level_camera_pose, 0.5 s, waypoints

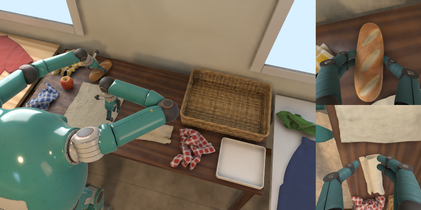R -205 1152 763, 0 100 0, 27 0 96, 40, tips 0 -30 146, 12 28 147, -12 28 147. L -344 1261 1177, 26 88 40, 84 0 -54, 61, tips 0 42 146, 12 -36 147, -12 -37 146. Base. Camera 2050, 1 81 58, 100 -2 0
R449788441500600500527500596040t500500500i500500500m500500500 L414815544526588540584500446061t500500500i500500500m500500500 B500500500

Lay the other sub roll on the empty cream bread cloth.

L414815544526588540584500446043t500495499i500506500m500504500
